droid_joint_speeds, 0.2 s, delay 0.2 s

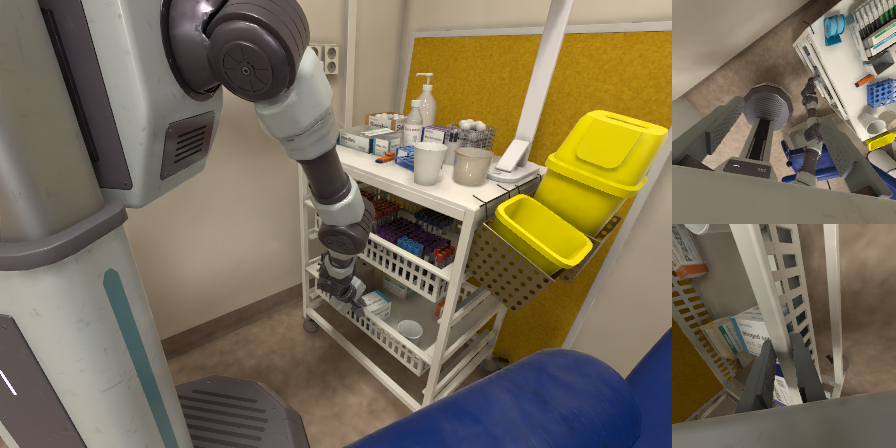R joints 27 20 -81 36 2 -38 26, 484 -333 325, 43 -37 -82, -63 53 -57, 22. L joints 154 -16 -146 63 -29 86 -172, 500 -54 1145, 0 0 -100, 0 -100 0, 104. Torso joints 571. Camera -341 -365 1064, 88 13 -46, 16 -99 2

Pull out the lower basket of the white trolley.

[-0.21, 0.10, -0.15, 0.61, 0.31, -0.49, -0.03, 0.88, 0.01, 0.01, 0.00, 0.01, 0.00, -0.01, 0.00, 0.00, 0.000]
